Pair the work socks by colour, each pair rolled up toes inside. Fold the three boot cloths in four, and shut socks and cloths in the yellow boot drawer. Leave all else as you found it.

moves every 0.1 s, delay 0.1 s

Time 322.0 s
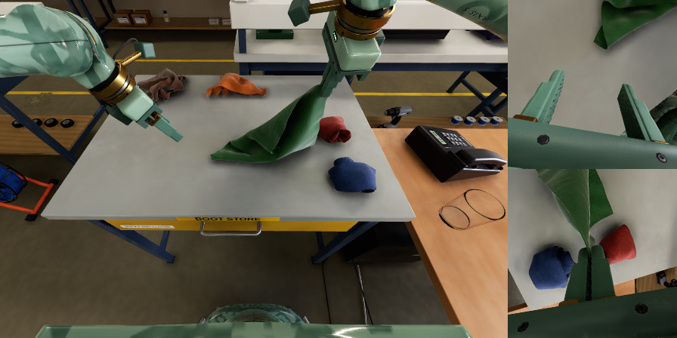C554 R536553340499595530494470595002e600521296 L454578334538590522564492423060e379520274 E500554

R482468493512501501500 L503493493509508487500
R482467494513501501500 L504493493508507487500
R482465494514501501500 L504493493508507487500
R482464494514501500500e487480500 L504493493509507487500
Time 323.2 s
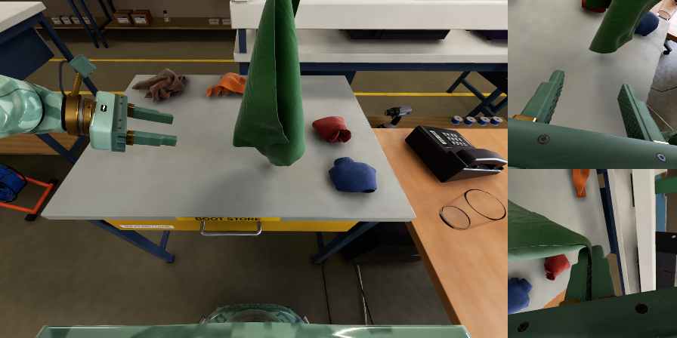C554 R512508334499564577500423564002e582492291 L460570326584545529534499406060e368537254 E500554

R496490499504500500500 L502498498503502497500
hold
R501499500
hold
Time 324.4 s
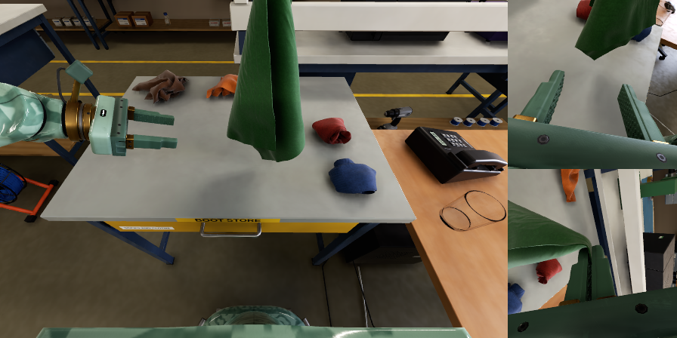C553 R511506334499562579499421562002e581491291 L460570325586542529532500405060e368538254 E500553

E500453
hold
hold
hold
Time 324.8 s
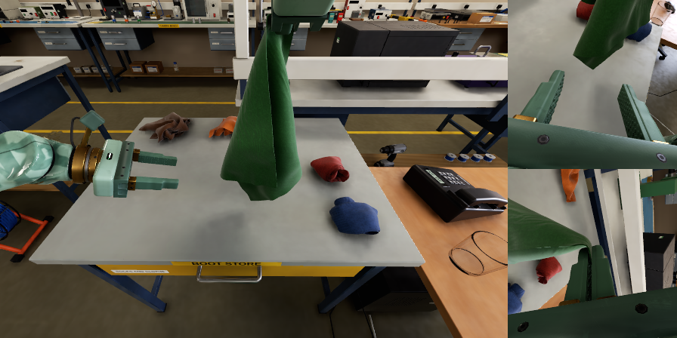C543 R511509331499562579499421562002e581495288 L460574323586542529532500405060e368542251 E500543

hold
hold
hold
hold
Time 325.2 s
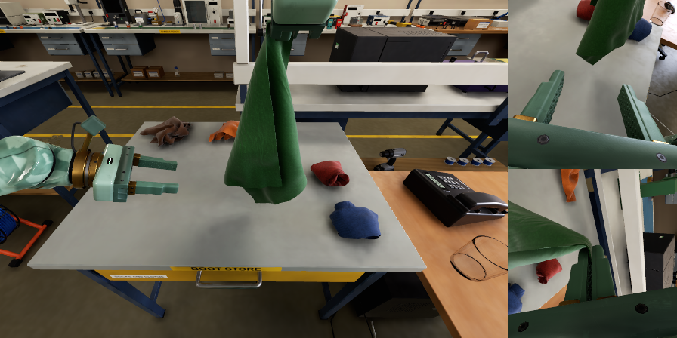C543 R511510331499562579499421562002e581495288 L460574323586542529532500405060e368542251 E500543

hold
hold
hold
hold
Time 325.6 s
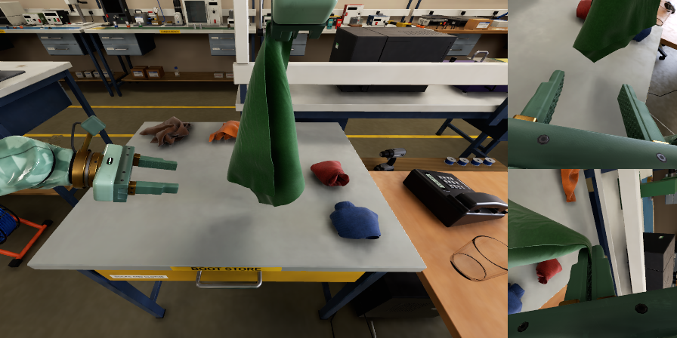C543 R511510331499562579499421562002e581495288 L460574323586542529532500405060e368542251 E500543

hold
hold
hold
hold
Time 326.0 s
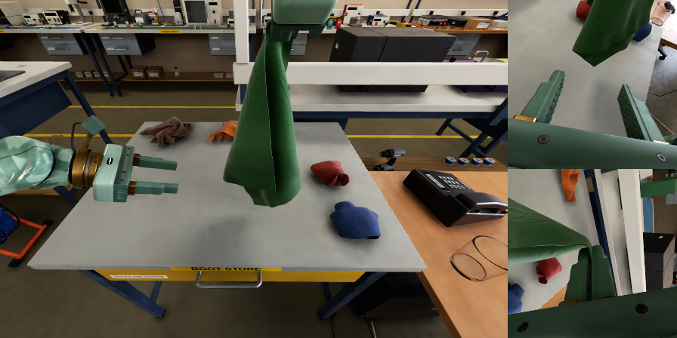C543 R511510331499562579499421562002e581495288 L460574323586542529532500405060e368542251 E500543

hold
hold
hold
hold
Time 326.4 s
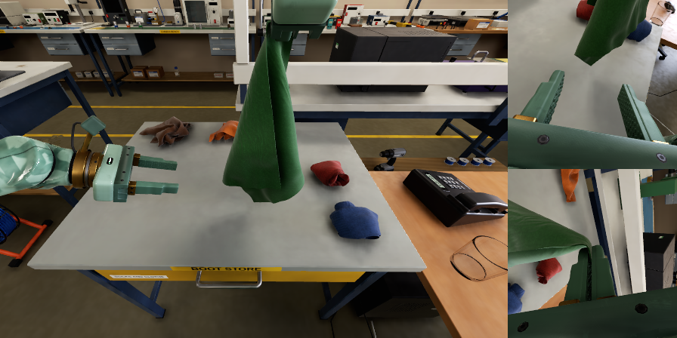C543 R511510331499562579499421562002e581495288 L460574323586542529532500405060e368542251 E500543

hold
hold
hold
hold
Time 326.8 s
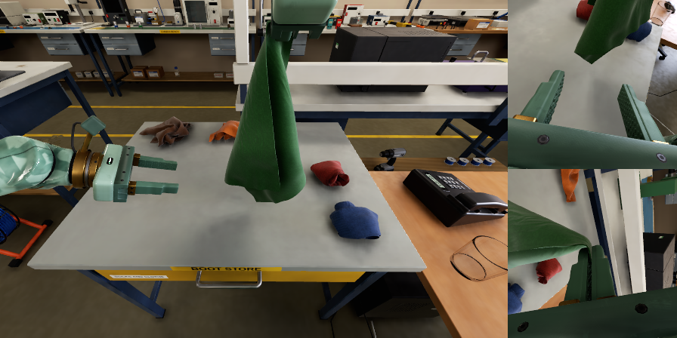C543 R511510331499562579499421562002e581495288 L460574323586542529532500405060e368542251 E500543

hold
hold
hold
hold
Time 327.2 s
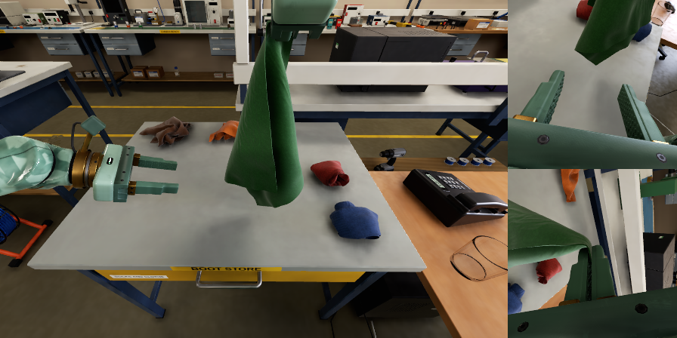C543 R511510331499562579499421562002e581495288 L460574323586542529532500405060e368542251 E500543

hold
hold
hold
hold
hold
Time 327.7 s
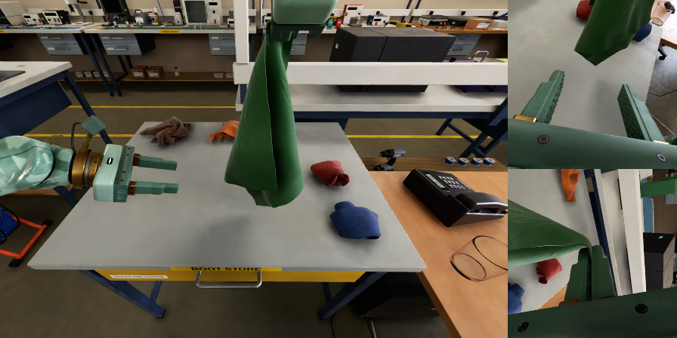C543 R511510331499562579499421562002e581495288 L460574323586542529532500405060e368542251 E500543

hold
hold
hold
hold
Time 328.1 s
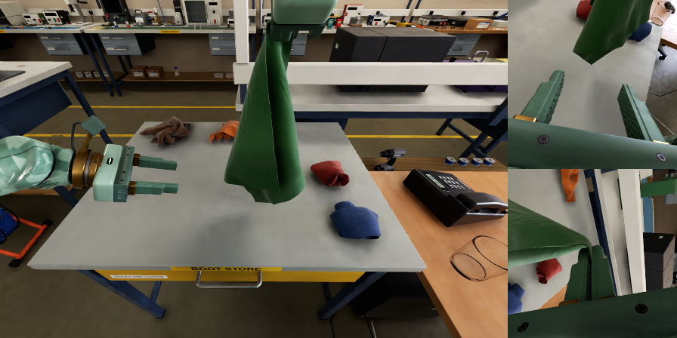C543 R511510331499562579499421562002e581495288 L460574323586543529532500405060e368542251 E500543

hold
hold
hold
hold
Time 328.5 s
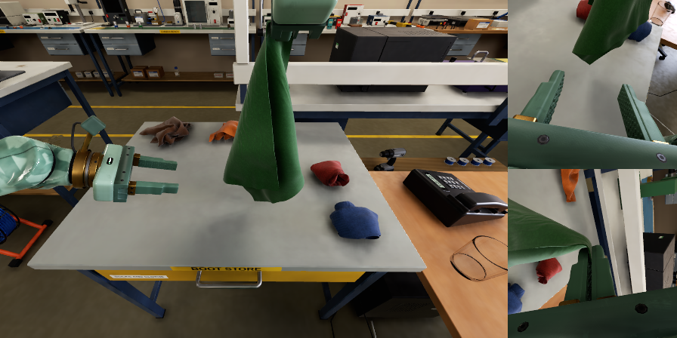C543 R511510331499562579499421562002e581495288 L460574323586542529532500405060e368542251 E500543

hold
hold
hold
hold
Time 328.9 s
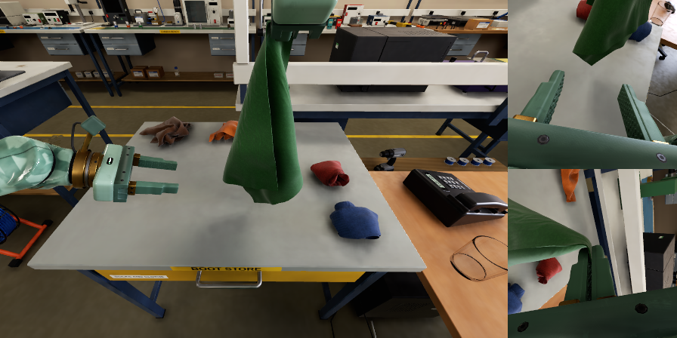C543 R511510331499562579499421562002e581495288 L460574323586542529532500405060e368542251 E500543

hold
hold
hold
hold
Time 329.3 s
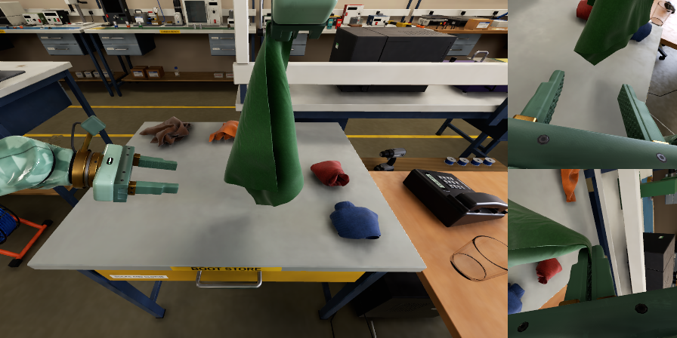C543 R511510331499562579499421562002e581495288 L460574323586542529532500405060e368542251 E500543

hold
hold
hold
R500499499500503503500
R500499499500505507500
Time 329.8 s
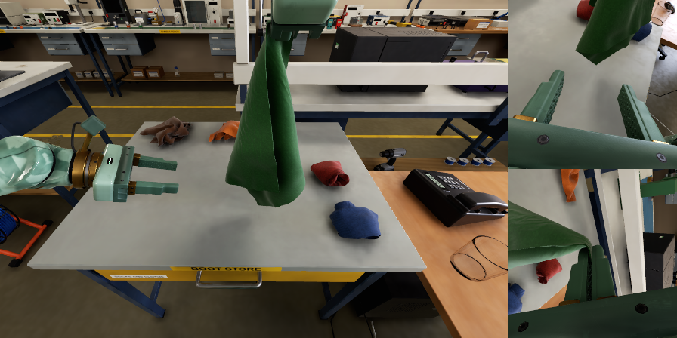C543 R511510331499562579499421562002e581495288 L460574323586542529532500405060e368542251 E500543

R500499499500507510500e501500500
R501499500500509512500
R500500500500511513500
R500500499500511513500
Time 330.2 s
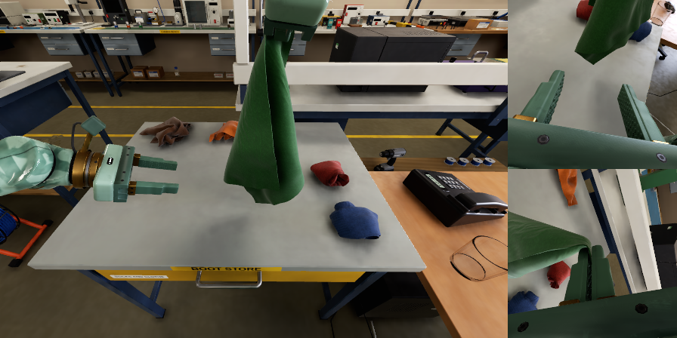C543 R511510332499562579520423561002e581494287 L460574323586542529532500405060e368542251 E500543

R500499499501510513500
R500499499500510513500
R500499499500510514500
R500499499500511514500
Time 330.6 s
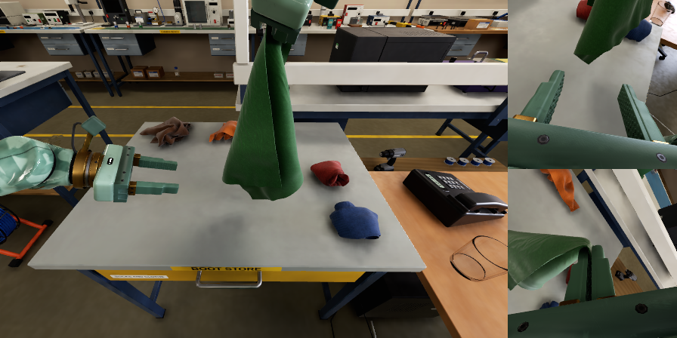C543 R511510331499562579544430556002e582492286 L460574323586543529532500405060e368542251 E500543

R501500499500511513500
R500500499500510513500
R500499499500510513500
R501499499500510513500
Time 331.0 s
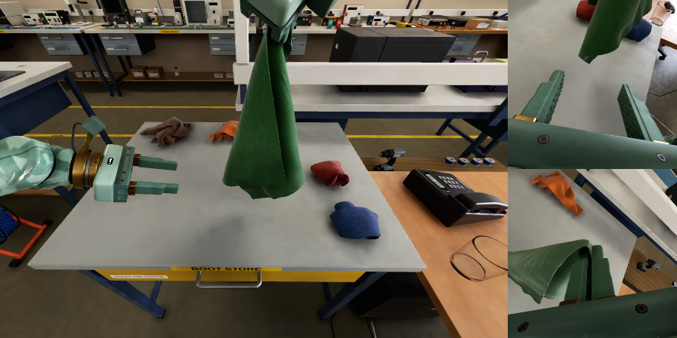C543 R511510331499561579563439548002e582490284 L460574323586542529532500405060e368542251 E500543

R500499499500510513500
R500499500500510514500e500499499
R500500500500510514500
R501500500500511513500
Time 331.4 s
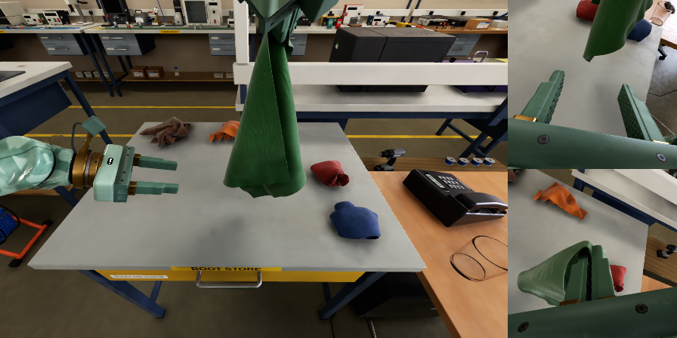C543 R511510331499561579583456535002e583489283 L460574323586542529532500405060e368542251 E500543

R501499499500511513500
R500499498500510513500
R500499499500510513500
R500499500500510513500
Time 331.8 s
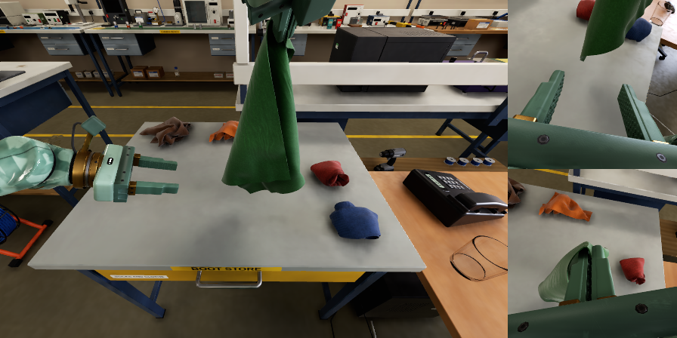C543 R511510331499561579594474521002e583487281 L460574323586542529532500405060e368542251 E500543

R500500499500510514500
R500500499500510514500
R500499499500511513500
R500499500500511513500
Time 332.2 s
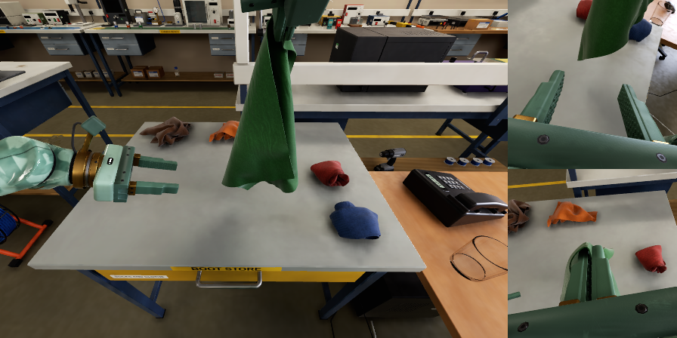C543 R511510331499561579599492508002e583486280 L460574323586542529532500405060e368542251 E500543

R500499499500510513500
R501499499500510513500
R501499499500510513500
R500500499500510513500e500499499
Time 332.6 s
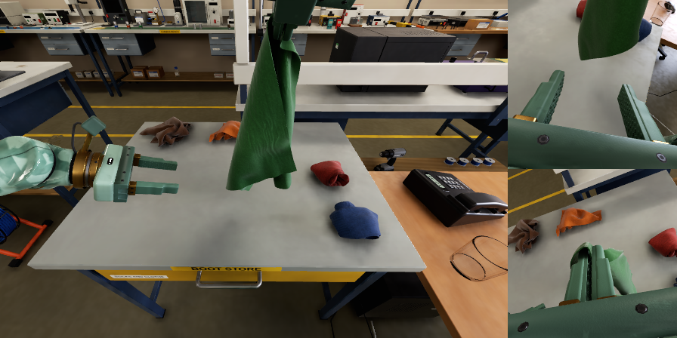C543 R511510331499561579599514490002e583484278 L460574323586543529532500405060e368542251 E500543

R500500500500510513500
R500500500500511514500
R501499499500511514500
R500499499500510513500
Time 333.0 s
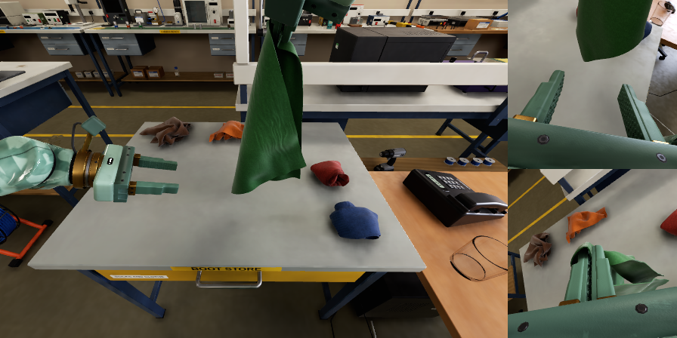C543 R511510332499562579591534475002e583483277 L460574323586543529532500405060e368542251 E500543

R500499499500508510500
R500499499500505506500
R500499499500502503500
hold
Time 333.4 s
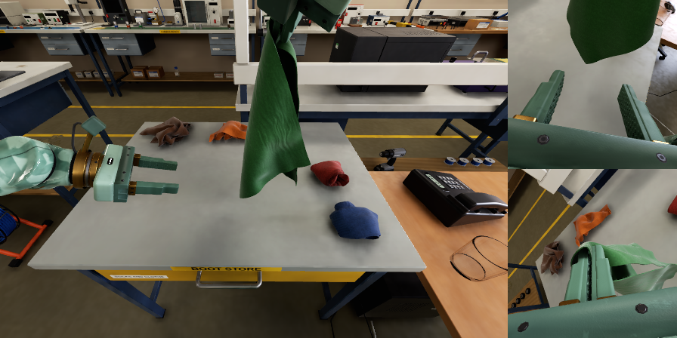C543 R511510331499562579583544466002e582482276 L460574323586542529532500405060e368542251 E500543

hold
hold
hold
hold
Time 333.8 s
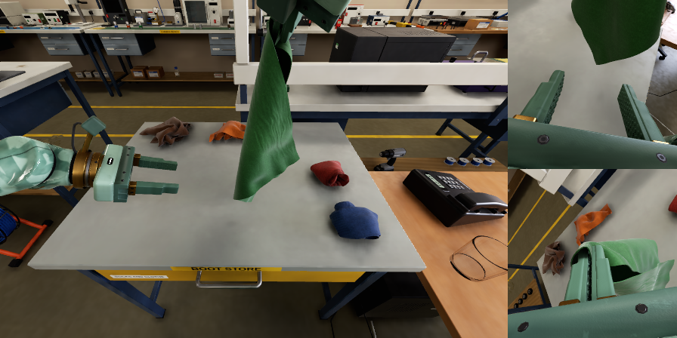C543 R511510331499562579583545466002e583482276 L460574323586543529532500405060e368542251 E500543

hold
R500500499500501501500
hold
hold
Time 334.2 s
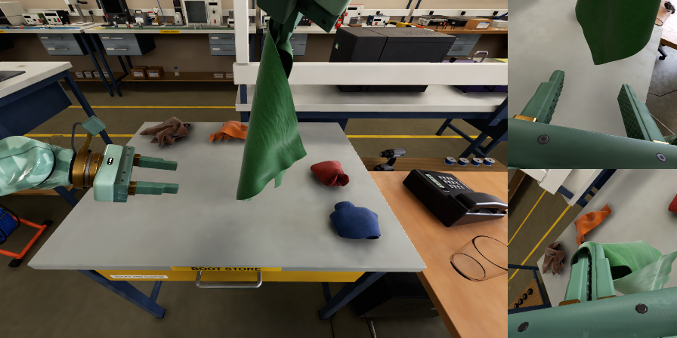C543 R511510331499562579582546465002e582482276 L460574323586543529532500405060e368542251 E500543

hold
hold
hold
hold
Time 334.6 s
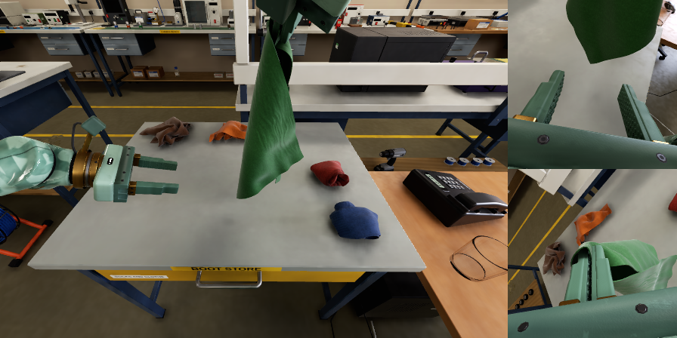C543 R511510331499562579582546465002e582482276 L460574323586543529532500405060e368542251 E500543

hold
hold
hold
hold
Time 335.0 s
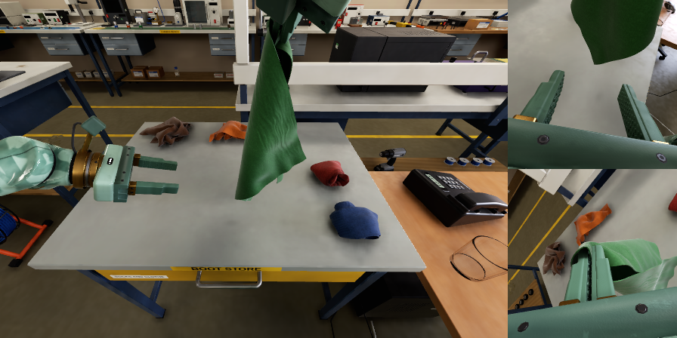C543 R511510331499562579582545465002e582482276 L460574323586543529532500405060e368542251 E500543

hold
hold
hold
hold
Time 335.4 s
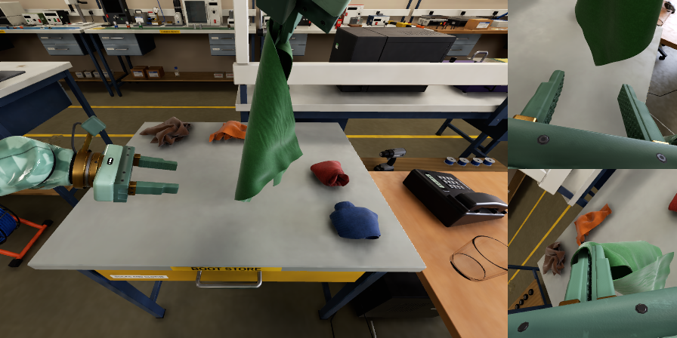C543 R511510331499562579582545465002e582482276 L460574323586542529532500405060e368542251 E500543

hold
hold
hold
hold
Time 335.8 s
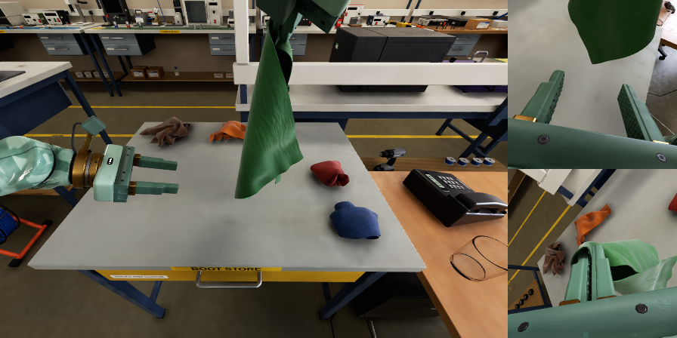C543 R511510331499562579582545465002e582482276 L460574323586542529532500405060e368542251 E500543

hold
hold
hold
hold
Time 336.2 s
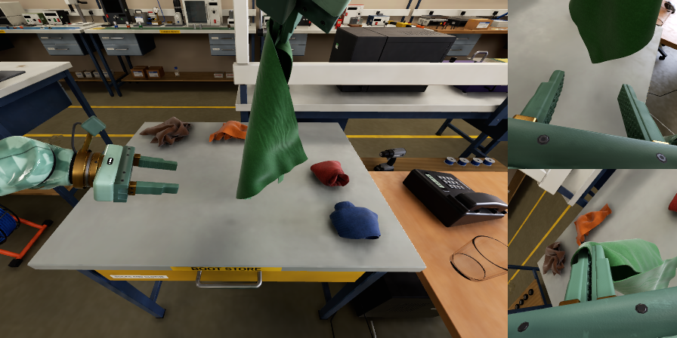C543 R511510331499562579582545465002e582482276 L460574323586542529532500405060e368542251 E500543

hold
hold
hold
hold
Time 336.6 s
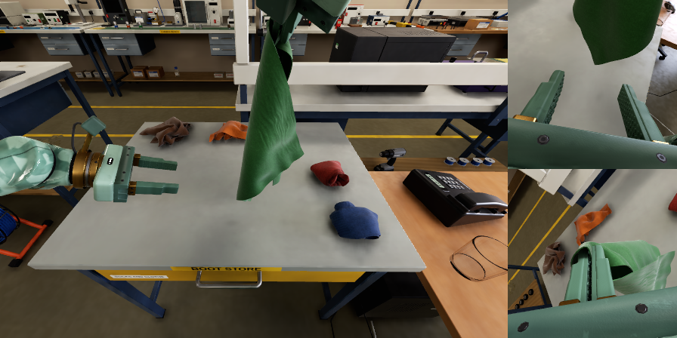C543 R511510331499562579582545465002e582482276 L460574323586542529532500405060e368542251 E500543

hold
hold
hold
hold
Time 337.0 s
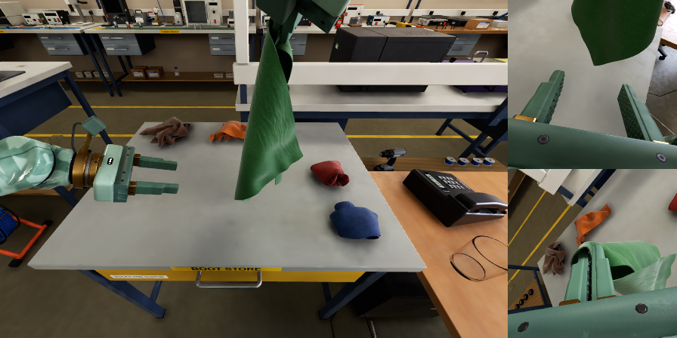C543 R511510331499562579582545465002e582482276 L460574323586542529532500405060e368542251 E500543

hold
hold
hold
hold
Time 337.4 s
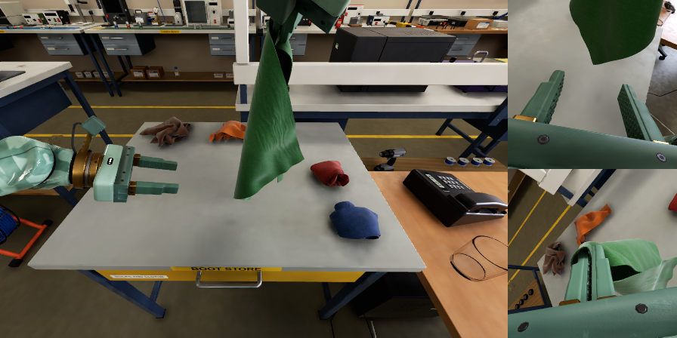C543 R511510331499562579582545465002e582482276 L460574323586542529532500405060e368542251 E500543

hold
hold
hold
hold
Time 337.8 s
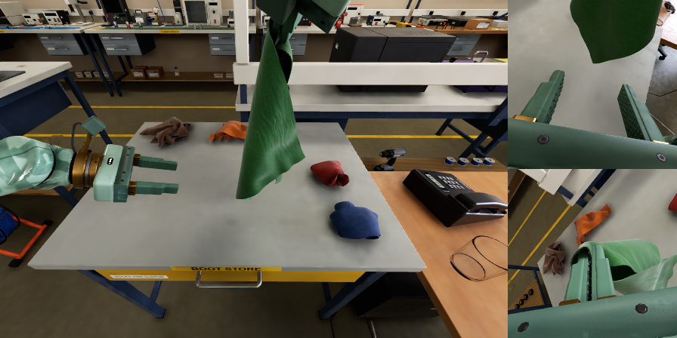C543 R511510331499562579582545465002e582482276 L460574323586543529532500405060e368542251 E500543

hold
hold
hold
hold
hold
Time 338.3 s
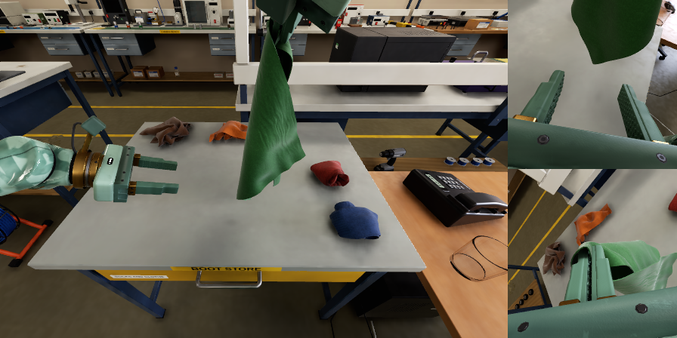C543 R511510331499562579582545465002e582482276 L460574323586542529532500405060e368542251 E500543

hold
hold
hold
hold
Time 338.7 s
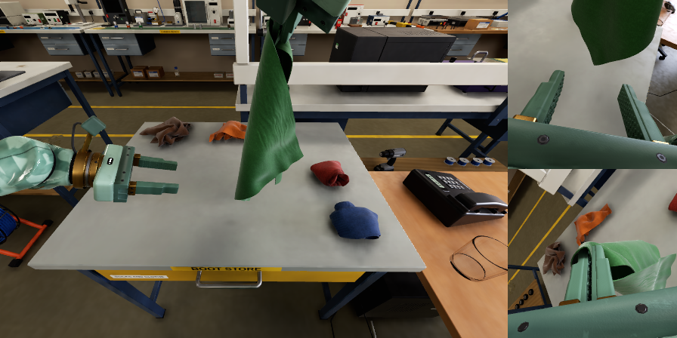C543 R511510331499562579582545465002e582482276 L460574323586542529532500405060e368542251 E500543

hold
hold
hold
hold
R500500499497500500500
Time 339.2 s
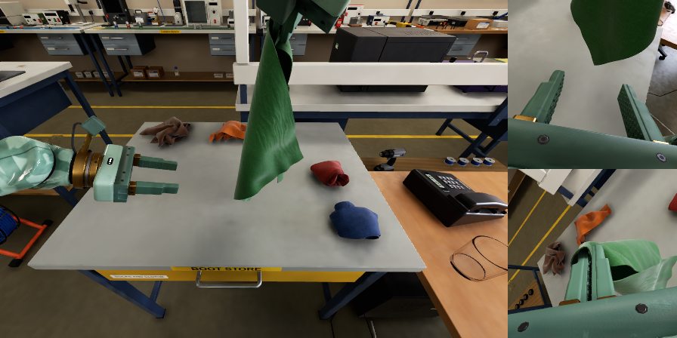C543 R511510331499562579582545465002e582482276 L460574323586542529532500405060e368542251 E500543

R500501499494500500500
R500502499491500500500
R500503499488500500500
R500503498487501501500
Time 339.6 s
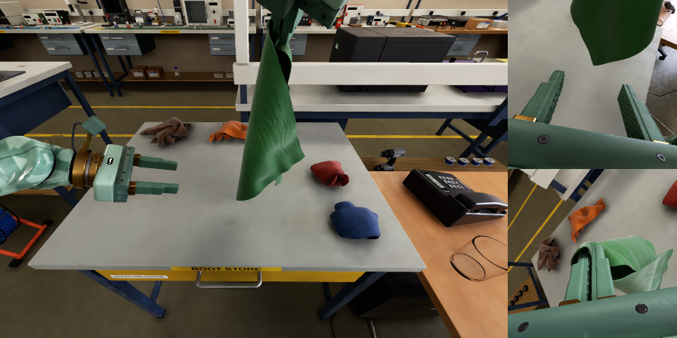C543 R511510331499568573582542462002e582482276 L460574323586543529532500405060e368542251 E500543

R500503498487501501500
R500503498487501500500
R500503498487501500500
R500503498487501501500
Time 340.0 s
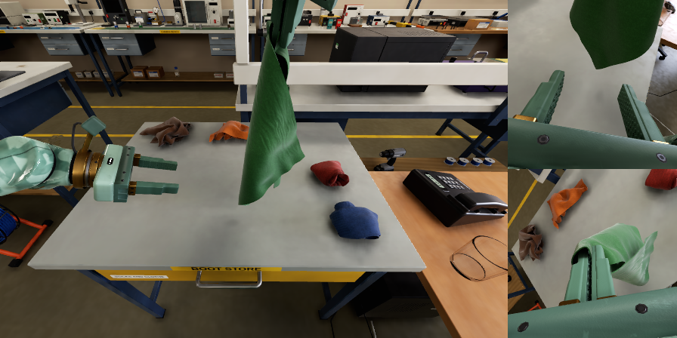C543 R511512331500583556581533452002e578482278 L460574323586543529532500405060e368542251 E500543

R501503498487501501500
R501503498487501500500
R500502497487501500500
R499502497487500500500
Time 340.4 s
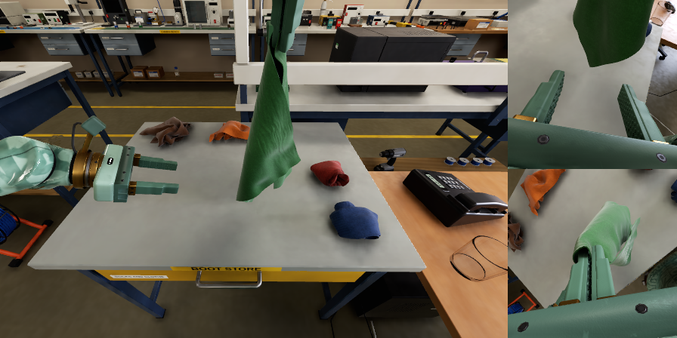C543 R511514330500592539581523445002e574483279 L460574323586543529532500405060e368542251 E500543

R500502498488500500500
R501502499490501500500
R500501498493501500500e494504505
hold
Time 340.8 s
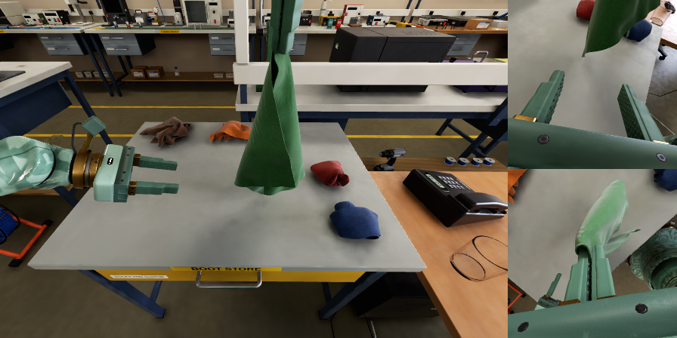C543 R511515329500597523580514442002e570484281 L460574323586543529532500405060e368542251 E500543

R500500499499500500500
hold
hold
hold
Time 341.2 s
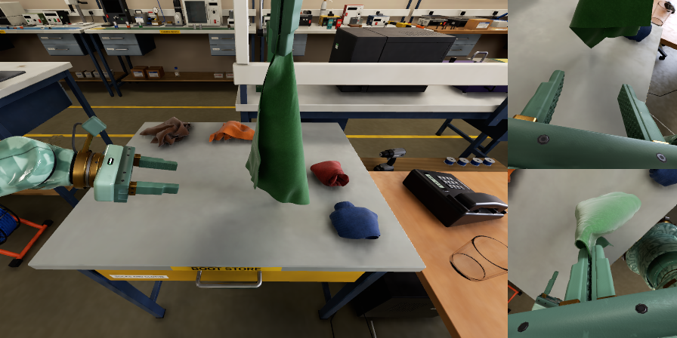C543 R511515329500598521580513442002e570484282 L460574323586543529532500405060e368542251 E500543

hold
hold
hold
hold
